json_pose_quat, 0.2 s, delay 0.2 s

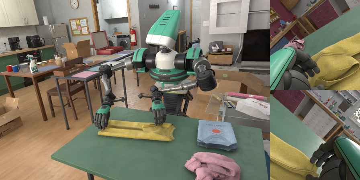R 639 -209 32, 41 10 -91, 89 20 42, 23, tips 15 28 124, 21 66 125, 4 66 125, -12 66 122, -28 68 109. L 498 76 39, 35 18 -92, -81 -43 -39, 23, tips 15 -28 124, 21 -66 125, 4 -66 125, -12 -66 122, -27 -69 109. Base. Camera 1429 481 628, -81 -47 -34, -47 88 -9
{"right": {"position": [0.639, -0.209, 0.032], "rotation": [0.131, 0.610, 0.763, 0.171], "gripper": 0.023, "thumb": [0.015, 0.028, 0.124], "index": [0.021, 0.066, 0.125], "middle": [0.004, 0.066, 0.125], "ring": [-0.012, 0.066, 0.122], "little": [-0.028, 0.068, 0.109]}, "left": {"position": [0.498, 0.076, 0.039], "rotation": [0.172, -0.839, 0.506, -0.105], "gripper": 0.023, "thumb": [0.015, -0.028, 0.124], "index": [0.021, -0.066, 0.125], "middle": [0.004, -0.066, 0.125], "ring": [-0.012, -0.066, 0.122], "little": [-0.027, -0.069, 0.109]}, "base": [0.000, 0.000, 0.000]}

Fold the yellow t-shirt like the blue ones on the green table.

{"right": {"position": [0.623, -0.212, 0.029], "rotation": [0.066, 0.621, 0.776, 0.089], "thumb": [0.015, 0.027, 0.124], "middle": [0.004, 0.067, 0.125], "little": [-0.027, 0.068, 0.110]}, "left": {"position": [0.487, 0.062, 0.035], "rotation": [0.085, -0.866, 0.490, -0.051], "gripper": 0.024}}
